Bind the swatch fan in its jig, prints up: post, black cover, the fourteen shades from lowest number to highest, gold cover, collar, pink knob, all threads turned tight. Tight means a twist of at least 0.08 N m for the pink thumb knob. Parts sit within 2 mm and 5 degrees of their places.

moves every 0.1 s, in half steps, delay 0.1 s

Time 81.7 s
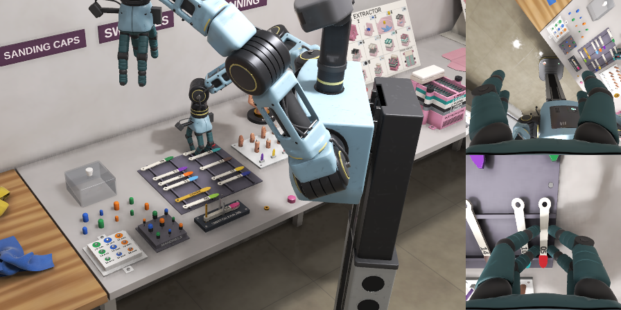C533 R479786701500600501442500581009t519488631i519514632m481513631r481487631e540685693 L455634541500600500508500600112t519566631i519434631m481434631r481566631e514617509

R504496498t500511495i500483492m500484493r500516493
R503492496
R503482494
R503468489
R509458466
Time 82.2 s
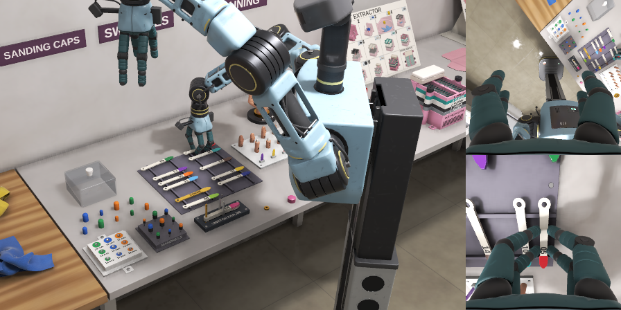C533 R479785701500600501442500581007t519490630i519512631m481512631r481489631e541685693 L455634541500600500508500600112t519566631i519434631m481434631r481566631e514617509

R515454440
R524458405
R529464380
R532470365
R533472358
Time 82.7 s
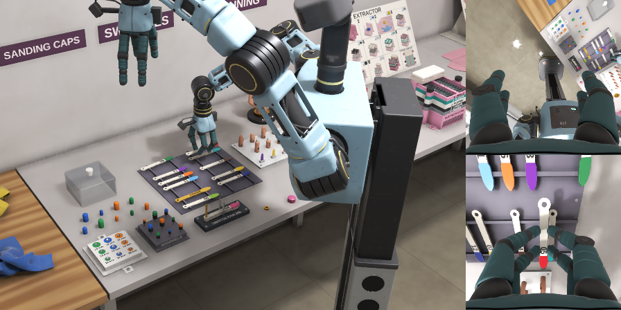C533 R483777686500600501442499581007t519490630i519512631m481512631r481489631e547682694 L455634541500600500508500600112t519566631i519434631m481434631r481566631e514617509

R534474355
R535474357
R535474357498500496500e463496495
R534472355496500493500e449502489
R535470357496500488500e428502479
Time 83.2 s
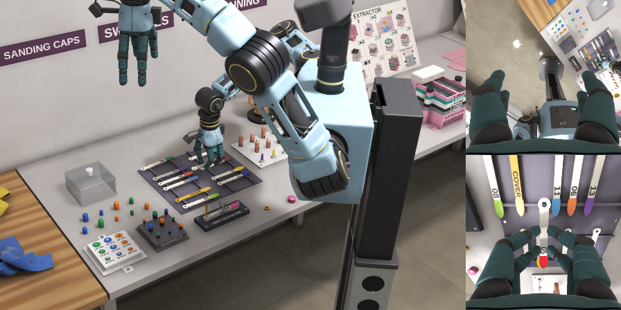C533 R489771657500600501442499581007t519490630i519512631m481512631r481489631e546682694 L455634541500600500508500600112t519566631i519434631m481434631r481566631e514617509

R535470357496500484500
R533474358496500480500
R530482360497500477500
R527492372495500478500
R525500389497500481500
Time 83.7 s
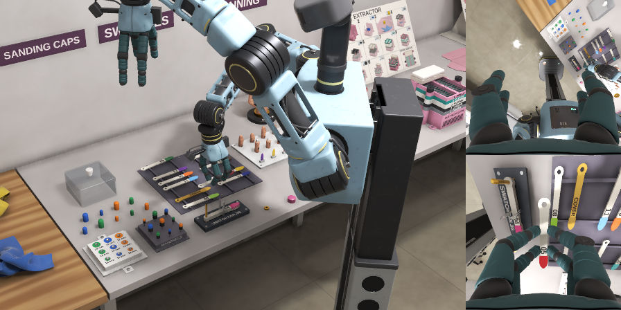C533 R495767628512599499442508581007t519490630i519512631m481512631r481489631e530683689 L455634541500600500508500600112t519566631i519434631m481434631r481566631e514617510

R520502414496500488500
R515504440
R511502465498500496500
hold
hold
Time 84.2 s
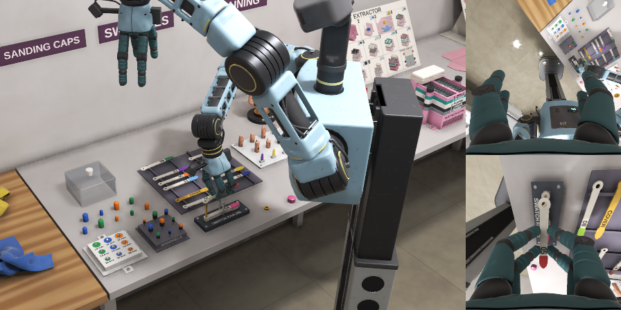C533 R498767614519598498443513581007t519490630i519512631m481512631r481489631e517686681 L455634541500600500508500600112t519566631i519434631m481434631r481566631e514617509

hold
hold
hold
R502500499
hold
R501500502
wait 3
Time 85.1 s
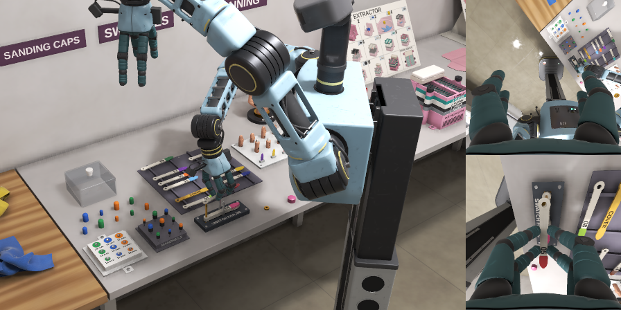C533 R498767614520598498443514581007t519490630i519512631m481512631r481489631e517687680 L455634541500600500508500600112t519566631i519434631m481434631r481566631e514617509

hold
R504502498e496498497
R505506497498498501500e496496497
R505508497
R504508500
R504508498500498500500
hold
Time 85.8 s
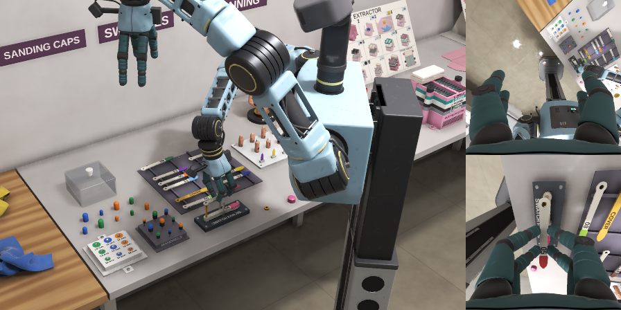C533 R499768614519598497442514580007t519490630i519512631m481512631r481489631e516686680 L455634541500600500508500600112t519566631i519434631m481434631r481566631e514617509

hold
hold
R502500499t500509497m500484493
hold
hold
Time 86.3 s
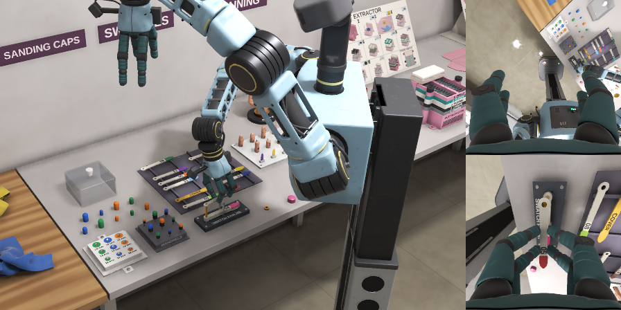C533 R499769613520598497442514580007t519489631i519512631m481512631r481489631e516687680 L455634541500600500508500600112t519566631i519434631m481434631r481566631e514617509

R499504498500506500500
R498506496502508499500
R498512496502508499500
R499516498501504502500
R504526500502500512500
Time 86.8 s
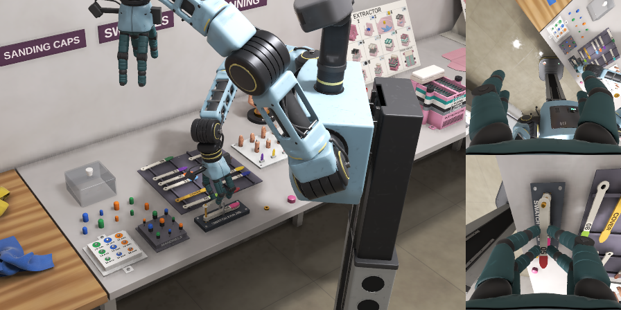C533 R498771613520598497445514582007t519489631i519512631m481512631r481489631e516687679 L455634541500600500508500600112t519566631i519434631m481434631r481566631e514617509

R507536501503496523500
R512544501505494531500
R511544499503494532500
R508540498503496523500
R504530498
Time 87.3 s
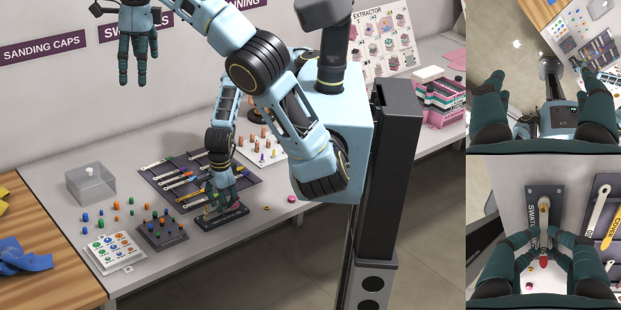C533 R499779614504600500441502581007t519489631i519512631m481512631r481489631e517690679 L455634541500600500508500600112t519566631i519434631m481434631r481566631e514617509

R504520498501498506500
hold
hold
hold
R502500499
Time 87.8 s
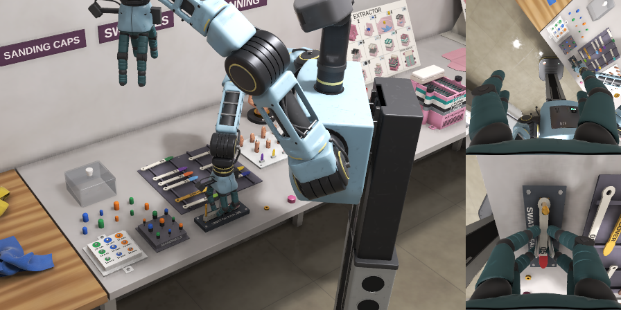C533 R499782613500600501440499580007t519489631i519512631m481512631r481489631e517692679 L455634541500600500508500600112t519566631i519434631m481434631r481566631e514617509

hold
Rt500505498i500492497m500492497r500508497
Rt500501500i500501500m500501500r500501500
Rt500498500i500502500m500502500r500498500
Rt500496500i500504500m500504500r500496500
Rt500488500i500510500m500510500r500489500
Rt500487500i500511500m500511500r500488500
Rt500492500i500507500m500508500r500492500
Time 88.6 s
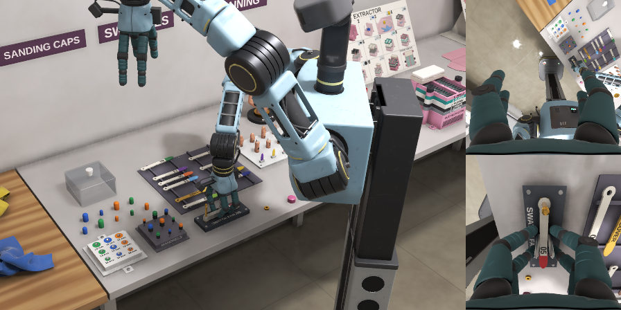C533 R499782613500600501440499580022t519481631i519519631m481519631r481482631e517692679 L455634541500600500508500600112t519566631i519434631m481434631r481566631e514617509

Rm500503500
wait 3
R502498499
R502490499
R502476499
R500452500
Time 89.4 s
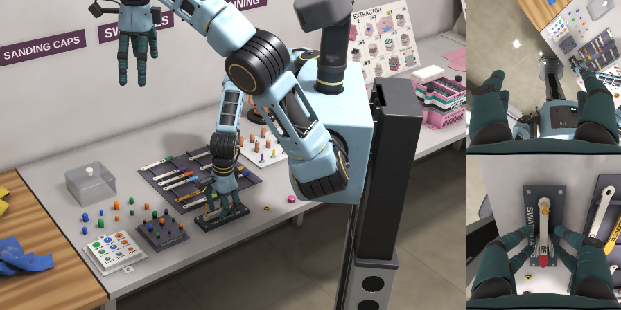C533 R499781614500600501440499580032t519476631i519524631m481524631r481476631e517692679 L455634541500600500508500600112t519566631i519434631m481434631r481566631e514617509

R497428504
R481422524500502500500
R455438556500504500500
R430468585
R416500601
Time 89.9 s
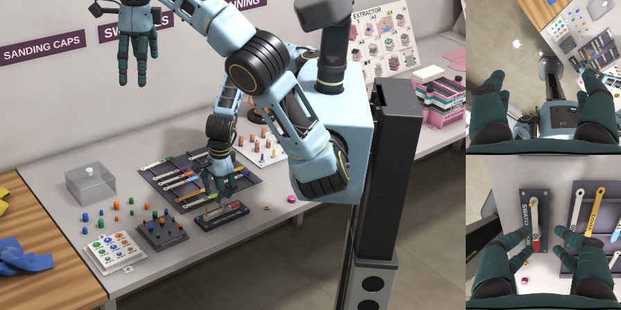C533 R495769619500600500441499581032t519476631i519524631m481524631r481476631e521686683 L455634541500600500508500600112t519566631i519434631m481434631r481566631e514617509

R410524607500502500500
R410536607
R410542607e496502497
R411546606e490504494
R418544600e480506488
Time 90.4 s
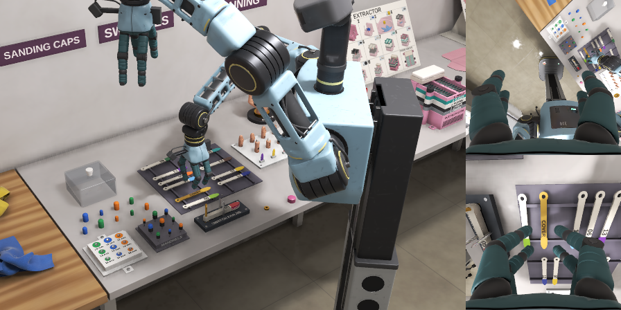C533 R476774640501600500442501582032t519476631i519524631m481524631r481476631e526684687 L455634541500600500508500600112t519566631i519434631m481434631r481566631e514617509

R425538590e475512484
R441530572
R457522552
R474514532
R486506516
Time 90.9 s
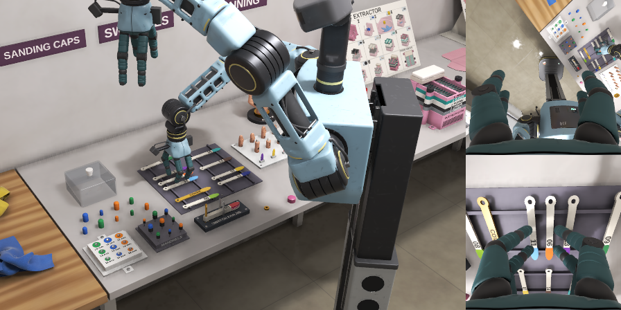C533 R463781657500600500442500582032t519476631i519524631m481524631r481476631e523686685 L455634541500600500508500600112t519566631i519434631m481434631r481566631e514617509

hold
hold
hold
hold
R502508499t500505500i500495500m500495500r500505500
R500516500
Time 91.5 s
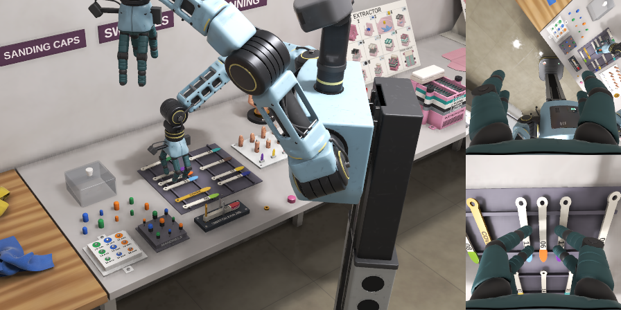C533 R462782658500600500442500582032t519476631i519524631m481524631r481476631e522687684 L455634541500600500508500600112t519566631i519434631m481434631r481566631e514617509

R500520500t500505500i500495500m500495500r500505500
R502518499t500505500i500495500m500495500r500505500
R502514499t500505500i500495500m500495500r500505500
Rt500505500i500495500m500495500r500505500
Rt500505500i500495500m500495500r500505500
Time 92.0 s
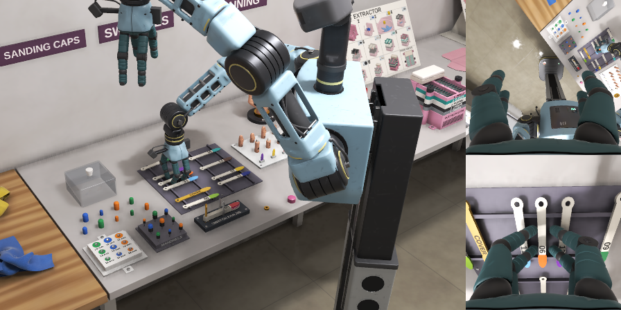C533 R462786659500600500442500582016t519485631i519516631m481516631r481484631e521688683 L455634541500600500508500600112t519566631i519434631m481434631r481566631e514617509

Rt500505500i500495500m500495500r500505500
Rt500505500i500495500m500495500r500505500
Rt500502499i500497499m500498499r500502499
R502498499t500506497i500491496m500491496r500508496
R502496499t500509495i500485493m500485493r500514493
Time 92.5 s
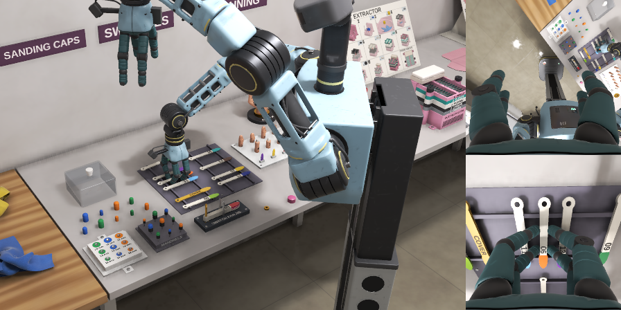C533 R462786659500600500442500582009t519488632i519513632m481513631r481487631e521688683 L455634541500600500508500600112t519566631i519434631m481434631r481566631e514617509

R503484496t500511495i500483492m500484492r500516492
R507472492
R518458479m500485493r500515494
R532448463
R551448439t500509496
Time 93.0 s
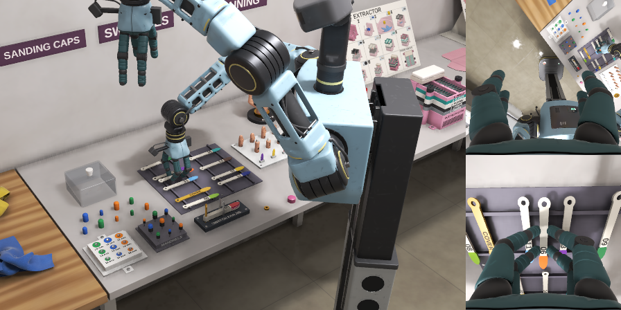C533 R463782657499600500442499582007t519489630i519512631m481511631r481489630e522687684 L455634541500600500508500600112t519566631i519434631m481434631r481566631e514617509

R568452419
R579456406500498496500
R585456400498498492500
R584456399498500488500
R583456397498500483500
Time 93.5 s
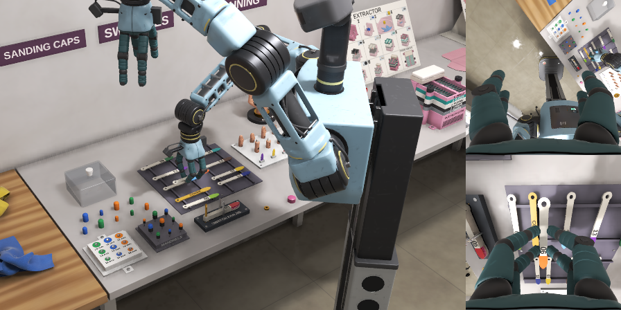C533 R477772640501600500442500581007t519489631i519512631m481511631r481489631e526684687 L455634541500600500508500600112t519566631i519434631m481434631r481566631e514617509

R583466397498500479500e465496480
R582478400496500475500e456500473
R575490410497500477500
R565498422496500480500
R550502441
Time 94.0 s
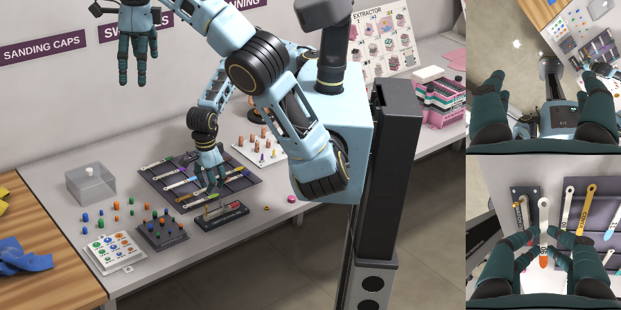C533 R493767620515599498443510581007t519489631i519512631m481511631r481489631e520683683 L455634541500600500508500600112t519566631i519434631m481434631r481566631e514617510

R535504459498500492500
R521502475
hold
hold
hold
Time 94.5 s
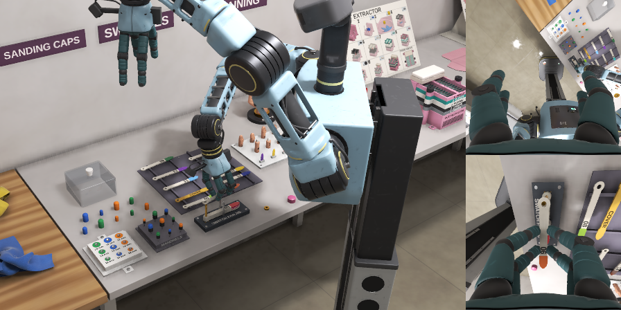C533 R498767614520598498443513581007t519489631i519512631m481511631r481489631e516685680 L455634541500600500508500600112t519566631i519434631m481434631r481566631e514617510

hold
R503502501498498501500
R503506501498496501500
R504508500
R504508500
R504506500
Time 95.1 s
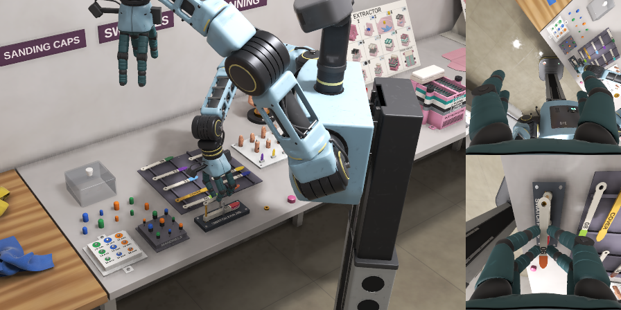C533 R498768614519598497442514580007t519489631i519512631m481511631r481489631e516685680 L455634541500600500508500600112t519566631i519434631m481434631r481566631e514617510

hold
R502502499
hold
hold
R502500499
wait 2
R499502498502504499500
R498506496502508499500
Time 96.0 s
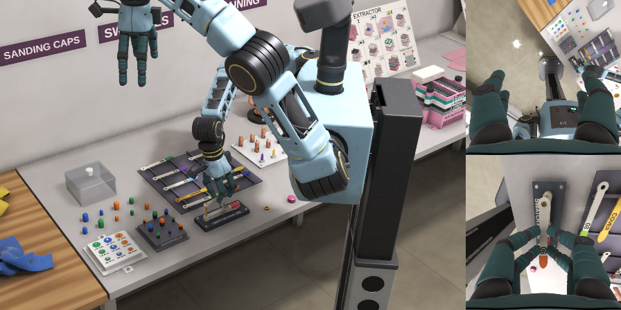C533 R499769614519598497442514580007t519489631i519512631m481511631r481489631e516686680 L455634541500600500508500600112t519566631i519434631m481434631r481566631e514617510

R498512496
R501518497501504502500
R504530498502500512500
R507544501503496523500
R509552500505494531500
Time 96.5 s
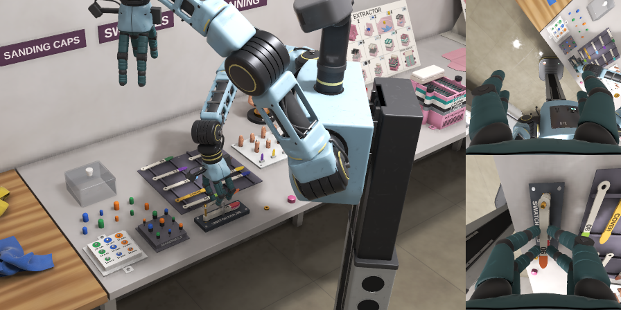C533 R498772614518598497444513582007t519489631i519512631m481511631r481489631e515687679 L455634541500600500508500600112t519566631i519434631m481434631r481566631e514617510

R511550499505494531500
R508534498503496523500
R505518497500498513500
hold
hold
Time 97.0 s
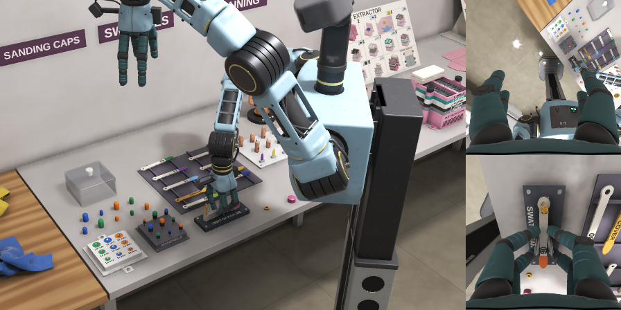C533 R499781614502600501441500581007t519489631i519512631m481511630r481488631e516691679 L455634541500600500508500600112t519566631i519434631m481434631r481566631e514617510

hold
hold
Rt500505499i500492497m500492497r500508497
Rt500499500i500499500m500499500r500499500
R502498499t500498500i500502500m500502500r500498500
Rt500496500i500504500m500504500r500496500
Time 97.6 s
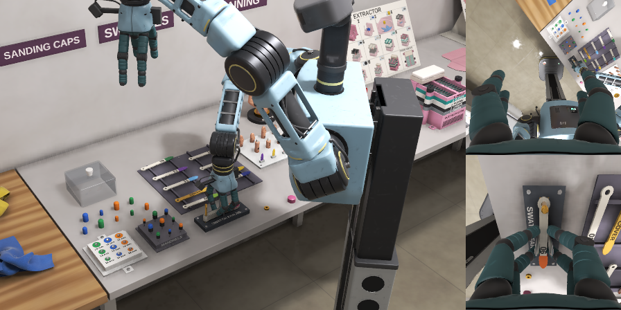C533 R499781614500600500441500580008t519488631i519513631m481512631r481488631e516691679 L455634541500600500508500600112t519566631i519434631m481434631r481566631e514617510

Rt500490500i500511500m500511500r500490500
Rt500489500i500511500m500511500r500489500
Rt500492500i500507500m500508500r500492500
hold
Rr500499500
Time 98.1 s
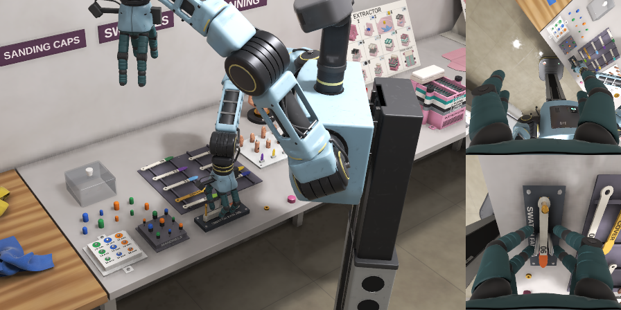C533 R499781614500600500441500580030t519477631i519523631m481523631r481477631e516691679 L455634541500600500508500600112t519566631i519434631m481434631r481566631e514617510

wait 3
R502492499
R502478499
R501458502
R503434505e512464518
R504430529e533458532
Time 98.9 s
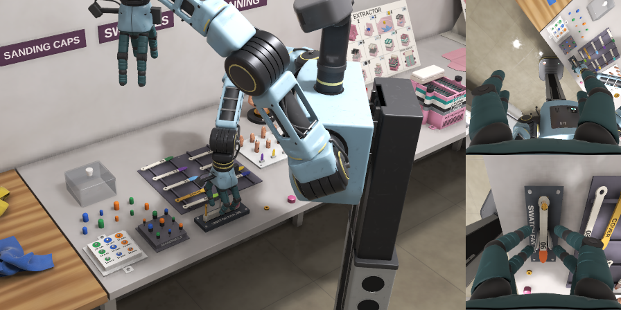C533 R499778614500600500441500580032t519476631i519524631m481524631r481476631e517690680 L455634541500600500508500600112t519566631i519434631m481434631r481566631e514617510

R508440566e568458552
R511468601500504500500e602466564
R511498623
R513522631502504499500
R513538631
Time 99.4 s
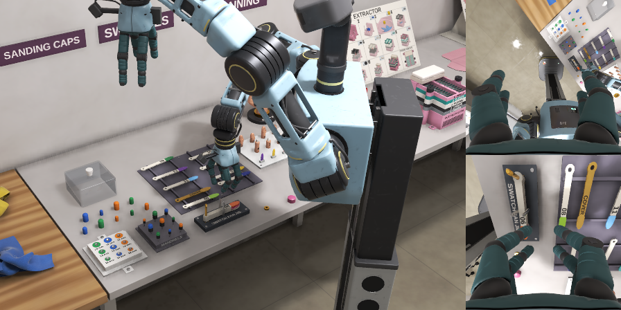C533 R500768627500600500442500581032t519476631i519524631m481524631r481476631e532683690 L455634541500600500508500600112t519566631i519434631m481434631r481566631e514617509

R513544631
R512546629
R512544620
R513540606
R510532583
